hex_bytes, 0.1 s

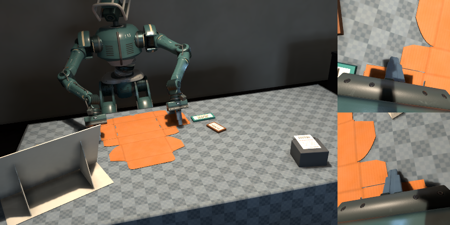R -413 827 1436, 16 80 -57, -97 0 -26, 0. L 11 822 1554, 11 91 -40, -96 0 -26, 0. Base. Camera 853, -3 44 90, 100 6 0

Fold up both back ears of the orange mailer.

7EB7FF81F800800800FFF7DF7FE84780F7FF7FDFF1800800800
